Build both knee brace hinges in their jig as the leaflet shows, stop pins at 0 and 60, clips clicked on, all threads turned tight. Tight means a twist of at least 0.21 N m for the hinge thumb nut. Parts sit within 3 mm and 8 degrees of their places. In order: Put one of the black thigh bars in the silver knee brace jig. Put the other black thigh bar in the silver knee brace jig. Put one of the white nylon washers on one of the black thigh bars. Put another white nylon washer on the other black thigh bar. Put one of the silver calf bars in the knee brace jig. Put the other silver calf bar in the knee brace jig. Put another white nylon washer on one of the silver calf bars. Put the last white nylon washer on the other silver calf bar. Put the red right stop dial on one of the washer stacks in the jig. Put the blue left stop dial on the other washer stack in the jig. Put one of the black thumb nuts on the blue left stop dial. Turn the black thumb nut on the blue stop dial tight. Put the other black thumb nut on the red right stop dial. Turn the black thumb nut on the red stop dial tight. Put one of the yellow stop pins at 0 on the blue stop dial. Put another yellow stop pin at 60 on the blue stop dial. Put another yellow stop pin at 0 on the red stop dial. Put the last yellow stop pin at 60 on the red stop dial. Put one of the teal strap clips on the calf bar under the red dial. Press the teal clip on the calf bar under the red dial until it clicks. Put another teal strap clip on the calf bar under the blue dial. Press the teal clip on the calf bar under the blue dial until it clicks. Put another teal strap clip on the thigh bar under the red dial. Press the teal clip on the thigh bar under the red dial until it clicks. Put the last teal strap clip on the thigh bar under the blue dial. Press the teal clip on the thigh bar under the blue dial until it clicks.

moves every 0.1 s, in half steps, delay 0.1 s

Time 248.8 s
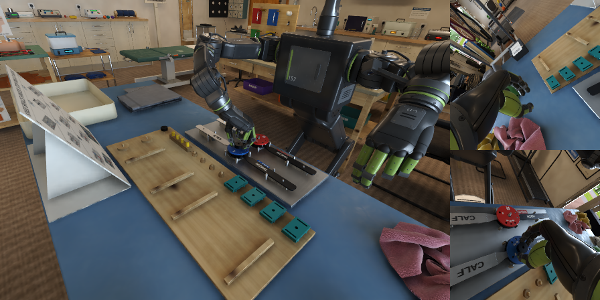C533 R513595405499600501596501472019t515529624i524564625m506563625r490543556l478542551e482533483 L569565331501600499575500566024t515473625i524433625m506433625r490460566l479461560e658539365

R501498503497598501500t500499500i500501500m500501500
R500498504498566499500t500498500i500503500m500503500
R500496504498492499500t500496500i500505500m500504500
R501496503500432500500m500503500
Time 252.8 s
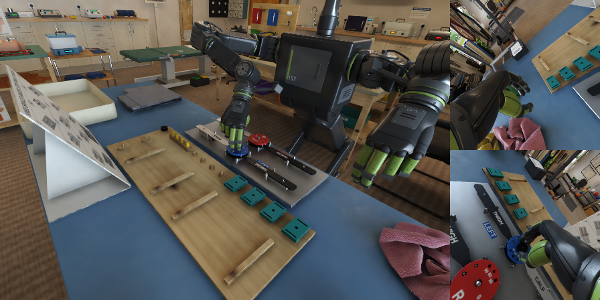C533 R513595405500600500450500413018t515531624i524565625m506563625r490540559l479540554e482527484 L569565331501600499575500566024t515473625i524433625m506433625r490460566l479461560e658539364

R501498503500612500500t502520493i498490497m499491496l500501498
R503498503499614502500t503519494l500501498
R503498503501612503500i498491497m500491497r499501499
R503498503502612501500i498490497l500501499
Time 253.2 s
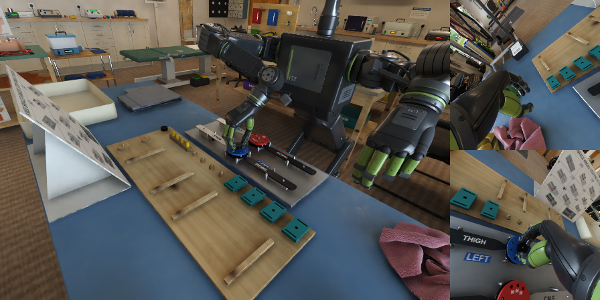C533 R513595405500600500403500478018t514530624i524565625m506564625r490541557l478541552e493529467 L569565331501600499575500566024t515473625i524433625m506433625r490460566l479461560e658539364

R500498504500612500500r500501499
R502498505500612500500
R502498505500610500500e552508456
R501498503500610500500
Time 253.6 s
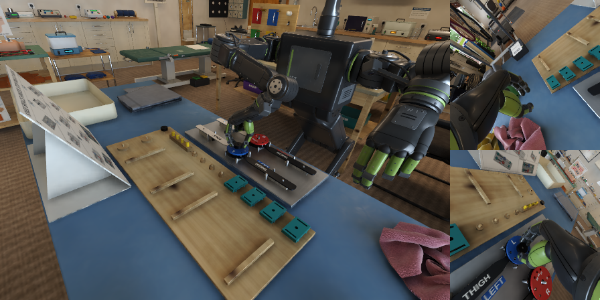C533 R513595405500600500418500558019t514530624i524565625m506564625r490542556l478542551e504534456 L569565331501600499575500566024t515473625i524433625m506433625r490460566l479461560e658538364

R501498503500610500500t504520493r499501499
R501498503500610500500
R501498503499610502500
R501498503497610501500t503521493i498489497m499490496
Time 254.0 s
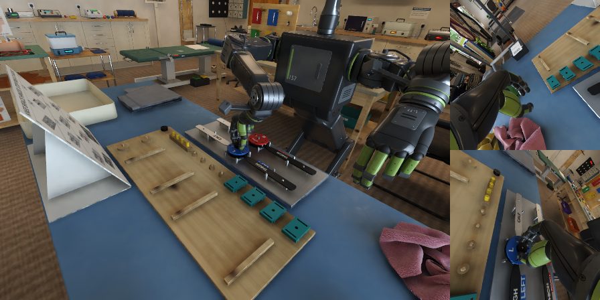C533 R513595405500600501488499599019t515530624i524565625m507563625r490543556l478542551e511533451 L569565331501600499575500566024t515473625i524433625m506433625r490460566l479461560e658538365

R501498503498610499500e477530514
R499498504498612499500
R499498504500612500500
R499498504500610500500
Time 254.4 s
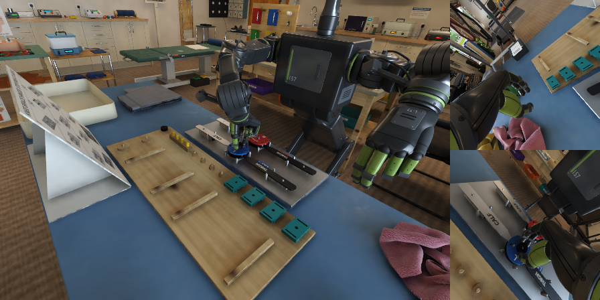C533 R513595405499600500566500575018t516530624i524565625m506563625r489543556l478542551e502538457 L569565331501600499575500566024t515473625i524433625m506433625r490460566l479461560e658539364

R499498504498610499500
R500498504498610499500m500492497e419504590
R501498503497612501500
R499498502499612502500
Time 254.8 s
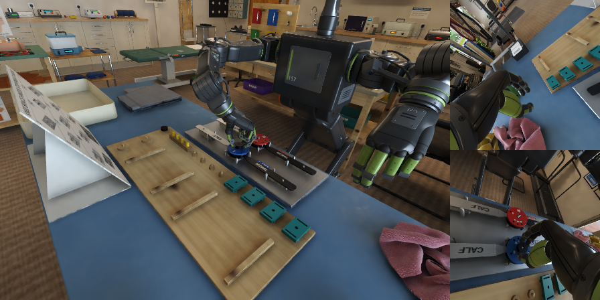C533 R513595405500600501600500503018t515530624i524565625m506563625r489543556l478542551e485537476 L569565331501600499575500566024t515473625i524433625m506433625r490460566l479461560e658539364

R499498502497608501500t502513496i499493498m500495498
R501498503498598499500t501503499i500498499m500499499
R501498503498590499500t501498500i500501500m500502500e488434547
R501498503498540499500t502496500i499504500m500504500e494476521
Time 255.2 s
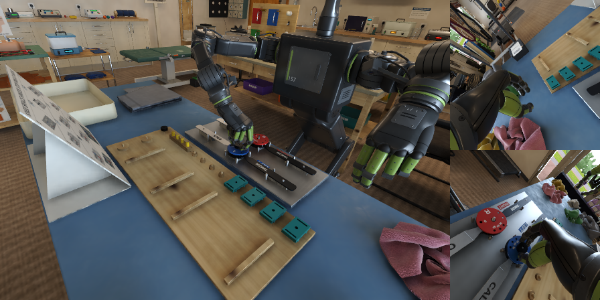C533 R513595405500600501573501432019t513529624i525565625m506563624r489543556l478542551e479527491 L569565331501600499575500566024t515473625i524433625m506433625r490460566l479461560e658539364

R503496503498464499500t502495500i499506500m500506500r500499501l500500501e498548488
R501500503500414500500t502496500i500504500m500505500r500498504l501498503
R499496502500396500500i500502500l501497504
R501494503500390500500t500499500r500499506l501497504
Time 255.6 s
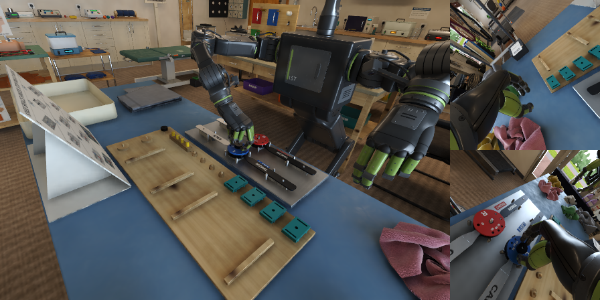C533 R513595405499600500590501456031t515524624i524570625m506569625r490541558l478540553e481537483 L569565331501600499575500566024t515473625i524433625m506433625r490460566l479461560e658539364

R503496503500386500500r500499505l500499505
R503496503500386500500r500500504
R503496503502388501500l500501503
R503498503502388501500r500500502
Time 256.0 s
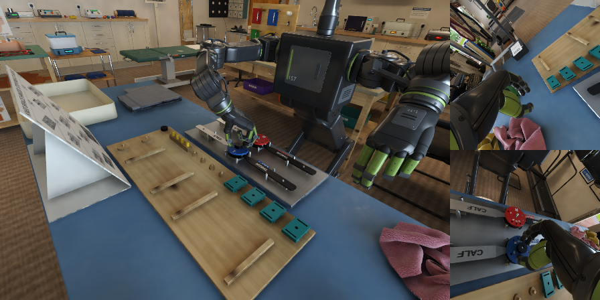C533 R513595405500600499593500537031t515523624i524570625m506570625r490541564l478539558e495540463 L569565331501600499575500566024t515473625i524433625m506433625r490460566l479461560e658539365

R502498505502388501500l501500501
R500496504501388503500e575470446
R501496503501386503500e562456463
R499494504501388503500
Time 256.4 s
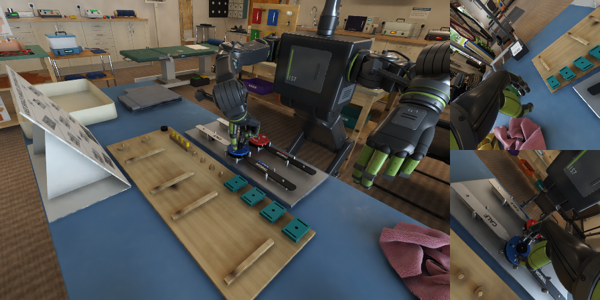C533 R513595405500600500535500594031t515523624i524570625m506570625r490540566l479539560e510534452 L569565331501600499575500566024t515473625i524433625m506433625r490460566l479461560e658539364

R499496504501388503500e510478496
R498500506502388501500e485498511
R499498504500390500500e472502517
R499498502500390500500e465504523
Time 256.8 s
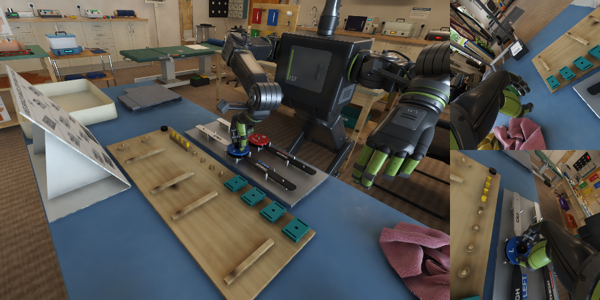C533 R513595405500600501453499588031t515523624i524570625m506570625r490540566l479539560e507532454 L569565331501600499575500566024t515473625i524433625m506433625r490460566l479461560e658539364

R501496503500390500500e460496529
R501496503500390500500e452496539
R499496502500390500500
R499500502500390500500
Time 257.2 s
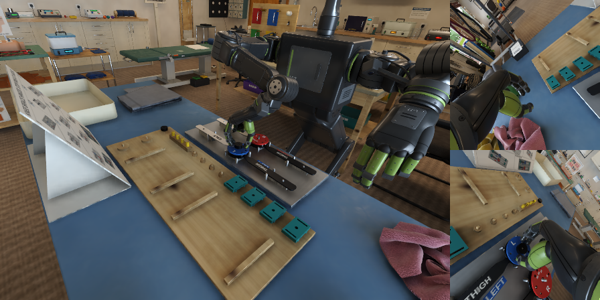C533 R513595405500600500403500524031t515523624i524570625m506570625r490540566l479539560e497530463 L569565331501600499575500566024t515473625i524433625m506433625r490460566l479461560e658539364

R499498502500390500500
R499498502500390500500
R499500502501390498500
R499500504501390498500t500504500i500496500m501496500
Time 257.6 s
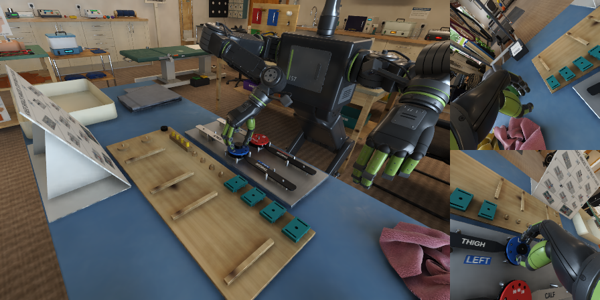C533 R514595405499600501417500444031t515523624i524570625m506570625r490540566l479539560e486525478 L569565331501600499575500566024t515473625i524433625m506433625r490460566l479461560e658539364

R499500504501392498500
R499500504498408499500i500496500
R497498501498448499500t500503500i500496500m500496500
Rt500499500i500498500m500499500
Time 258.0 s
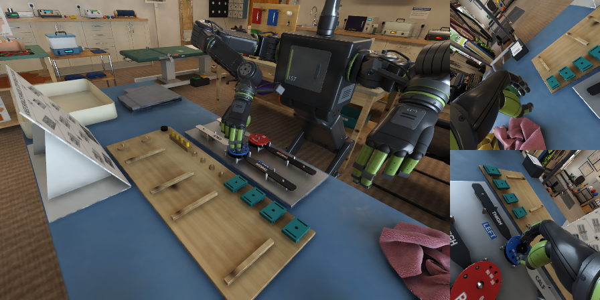C533 R514595406499600500474500403024t515526624i524566625m507566625r490540566l479539560e479526491 L569565331501600499575500566024t515473625i524433625m506433625r490460566l479461560e658539364

Rt500508498i499497499m499497499r500500499l500500499
Rt501518495i499494498m499494498r500500497l500500497
Rt502524492i499490497m499491496l501500497
Rt502526491i499489497m500490496r500500497
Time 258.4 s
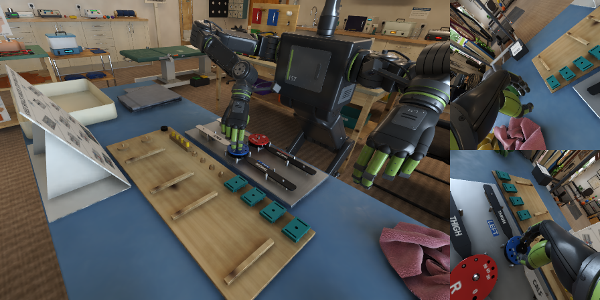C533 R514595405499600500477500403020t516528624i523564625m506563624r490540564l479539558e479526491 L569565331501600499575500567024t515473625i524433625m506433625r490460566l479461560e658539364

R500498500500526500500t502529489i498487496m500489495r500500497l501501497
R500500500500558500500i497486495m500488495
R499500502498578499500t503531488i497484495m499486494r500500497l500500498
R499498502500584500500t506530488i498486495r500501497l500500498
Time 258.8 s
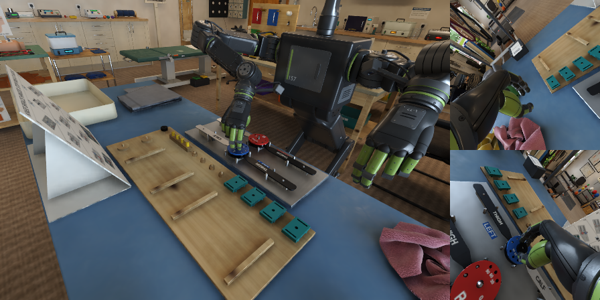C533 R514595405500600500452500412018t512529623i524562625m506563624r490540560l479540555e482526485 L569565331501600499575500566024t515473625i524433625m506433625r490460566l479461560e658539364

R497498501500586500500t509528490i498488496m500487495l500500498
R499498504499584502500t510526491i498489496m500488495r500501498l500501498
R499498504499560502500t511523492i497491497m500490496r500501498
Rt511521493i497492497m499490496l500501499
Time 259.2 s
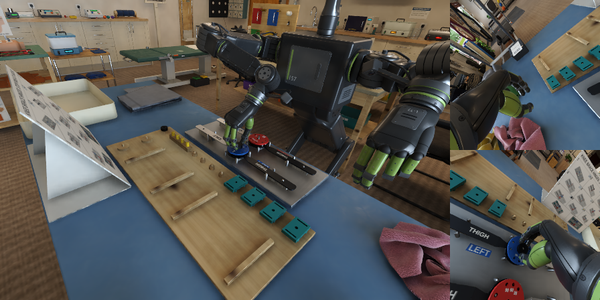C533 R514595405500600500411500455017t510530623i525561625m506563624r490541557l478540552e489528473 L569565331501600499575500566024t515473625i524433625m506433625r490460566l479461560e658539364

R500498504500500500500t512518495i497493498m500492497r500501499l500501499
Rr500501499l500501499
hold
R499498502
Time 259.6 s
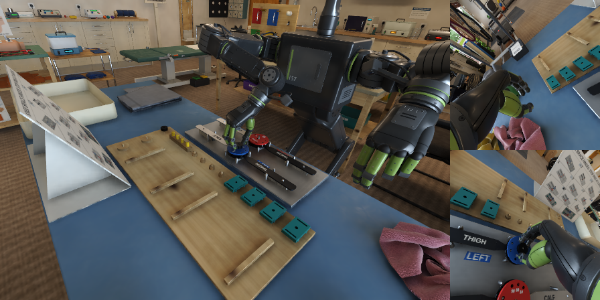C533 R514595405500600500409500458018t512529624i524563625m506563624r490542556l478541551e488527473 L569565331501600499575500566024t515473625i524433625m506433625r490460566l479461560e658539364

hold
Rt510518495
Rt505509498i499496499m500496499
R499496502t499500500i500501500m500501500
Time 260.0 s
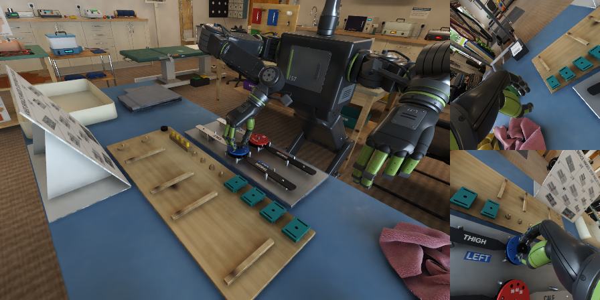C533 R514595405500600500409500458019t513529624i524563625m506563624r490542556l478542551e489527473 L569565331501600499575500566024t515473625i524433625m506433625r490460566l479461560e658539364

R499494502500476500500t499498500i500503500m500502500 L494500509501506503500
R499494502500434500500t500496500i500504500m500504500 L488506519503518508500
R499496504500408500500t501495500i500506500m500506500r500499502l500499502 L478512532504524510500
R499498504500402500500t502496500r500499503l500499503 L467520545504526510500
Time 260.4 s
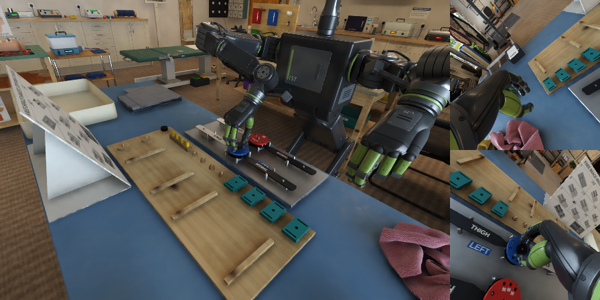C533 R513594405500600501434500425028t513524624i524567625m506567625r490542556l478541551e483526482 L566567335497600502581502558024t515473625i524433625m506433625r490460566l479461560e659539365

R501498503500404500500t502498500r500498507l501497504 L459526555504524510500
R501498503498410499500t502500500l501499505e478494554 L455530559504522510500
R501498503499426497500 L451532562504522510500
R500496500499458497500r500500502l500500503e495490517 L447536567507524509500
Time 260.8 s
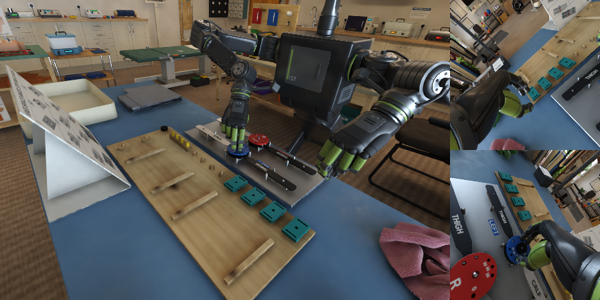C533 R514595405499600500492500400033t515522624i524570625m506570625r490540563l479539557e478525493 L556574347490599506590506543024t515473625i524433625m506433625r490460566l479461560e657541364

R500496500498486499500r500500502 L443538572506526511500
Rm500501501r500500502l500500502 L442536574506526511500
Rr500500502 L442536574506526511500
L442538574506526511500
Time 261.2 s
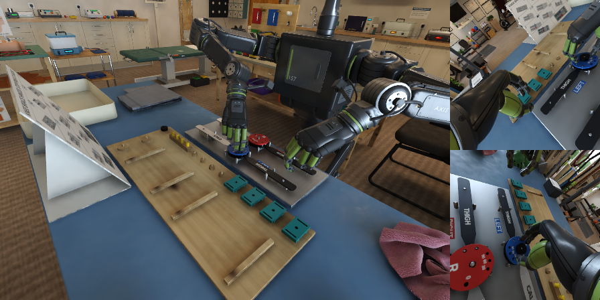C533 R514594405500600500498500400033t515522624i524570625m506571626r490540565l478539559e478524494 L544582363485598514596512525024t515473625i524433625m506433625r490460566l479461560e650546362

L443540572504524510500e458520487
L446538569504524512500e454522490
L452536560506526513500
L465538544506526511500
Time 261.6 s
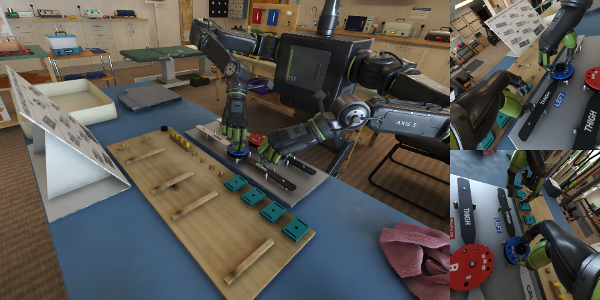C533 R513594405500600500498500400033t515522624i524570625m506571626r490540566l478539559e478524494 L532591378480596521598519507024t515473625i524433625m506433625r490460566l479461560e640551359

L478534528504522510500
L492524514
L499514504501504503500
L501504503
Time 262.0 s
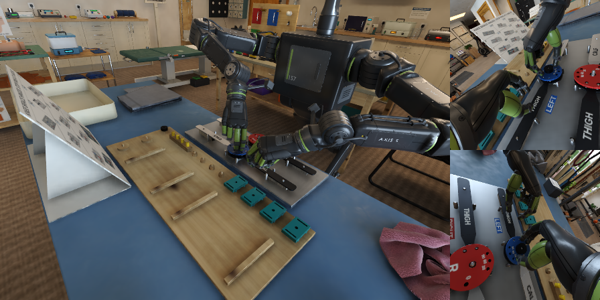C533 R514594405500600500498500400033t515522624i524570625m506571626r490540566l478539559e478524494 L529597381478594526597524497024t515473625i524433625m506433625r490460566l479461560e638555360

hold
hold
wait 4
L500498500
hold
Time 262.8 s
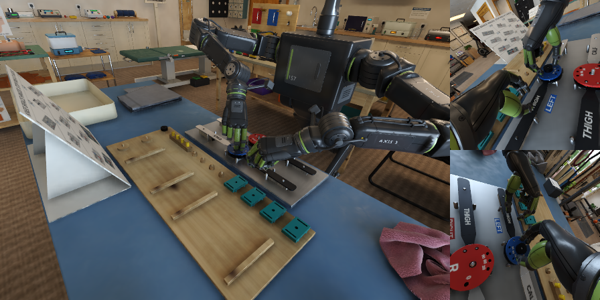C533 R514594405500600500498500400033t515522624i524570625m506571626r490540566l478539559e478524494 L529597381478594526597524497024t515473625i524433625m506433625r490460566l479461560e638555360

L501498503
hold
L501500503
L499506502
L499510502
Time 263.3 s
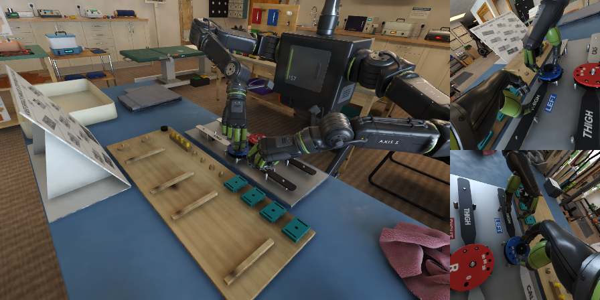C533 R514594405500600500498500400033t515522624i524570625m506571626r490540566l478539559e478524494 L529598381478594526597524497024t515472625i524433625m506433625r490460566l479461560e638556360

L500512504
L500516504
L499518504
L499520504t499503500
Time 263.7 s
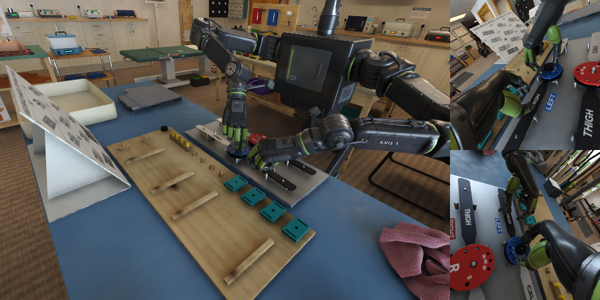C533 R514594405500600500498500400033t515522624i524570625m506571626r490540566l478539559e478525494 L529598381477594525597524497022t516470624i524433625m506433625r490460566l479461560e638556360

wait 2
Lt497506501
hold
Lt496507502
R499500504 L499520504t496508502
R499502504t500508500i500492500m500491500 Lt495509503
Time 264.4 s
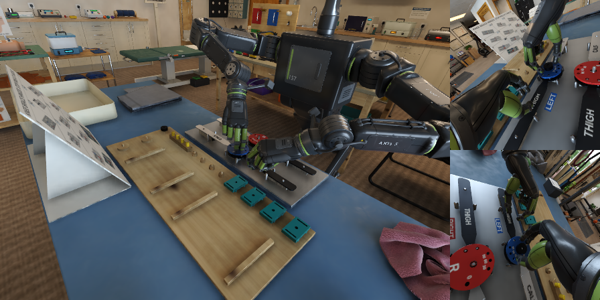C533 R514594405500600500498500400033t515522624i524570625m506571626r490540566l478539559e478525494 L529599381478594525597524497021t517469623i524433625m506433625r490460566l479461560e638556360

Rt500512500i500489500m500488500 L500522504
Rt500505500i499498500m500497499 Lt494510503
Rt501514496i498494498m500494497r500500498l501500498
Rt503526489i498488495m499488493r500500497 Lt494511502
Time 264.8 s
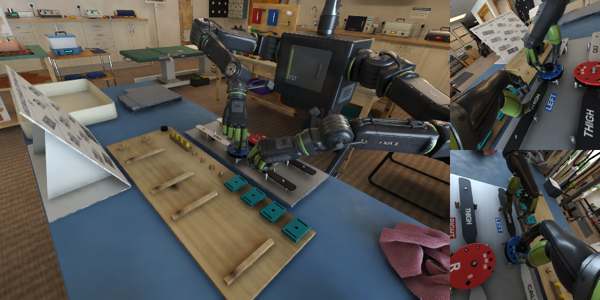C533 R514594406500600500498500400022t515528625i524565626m506565626r490540566l478539559e478525494 L529598381477594525597524497021t517469624i524433625m506433625r490460566l479461560e638556360

Rt503531486i498484494m499484492l501500497 Lt494512501
R498498499500506500500t503529487m499485493r500500497 L499524504501500498500t494513501
R498498499500526500500t503530487i497484494m500484493r500500497l500500498
R498498499500546500500i497484495r500500497l500500498 Lt494513501
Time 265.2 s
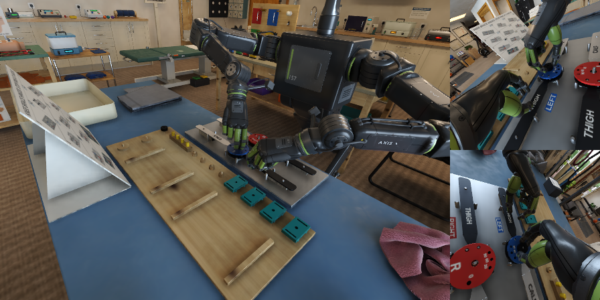C533 R514595406500600500494500400018t515531623i524564625m505565625r490540562l479539556e478525493 L529598381477594526597524497022t516471624i524433625m506433625r490460566l479461560e638556360

R498498499500560500500r500500497l500501498 Lt493513501
R498498499500564500500
R497498501500560500500i498486495m499483493r500501497l500501498 L503524503t493514502
R497498501500554500500
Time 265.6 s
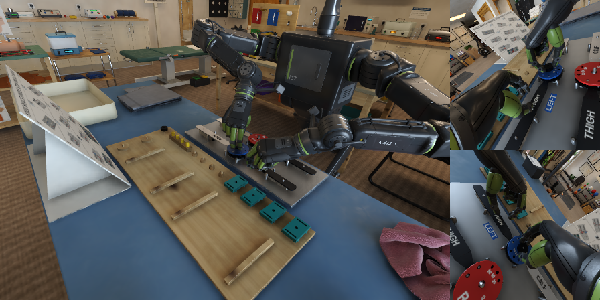C533 R514595405500600500453500412018t511531623i524562625m507565625r491540559l479540554e481525485 L529598381477594526597524497022t516471624i524433625m506433625r490460566l479461560e638556360

R497498501500548500500t509530487m499482492l500501498
R497498501500544500500t511530487r499501499l500501498 Lt493515502
R497498501500540500500
R497498501500536500500 Lt492516502
